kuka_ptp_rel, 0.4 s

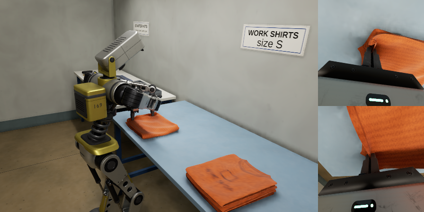R joints 64 -21 -87 62 -118 81 94, 353 219 33, 3 15 -99, -19 -97 -15, 3. L joints 72 33 -85 74 79 -80 -150, 522 185 33, -1 -3 -100, -19 -98 3, 3. Torso joints 415. Base. Camera -574 -1118 724, 63 70 -34, 75 -66 2

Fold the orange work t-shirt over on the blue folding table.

R: PTP_REL {A1 0.07, A2 0.25, A3 0.04, A4 0.45, A5 0.05, A6 0.16, A7 0.13}
R: GRIP(27.8)
L: PTP_REL {A1 -0.16, A2 0.17, A3 0.25, A4 -0.06, A5 0.29, A6 0.23, A7 -0.32}
L: GRIP(28.4)
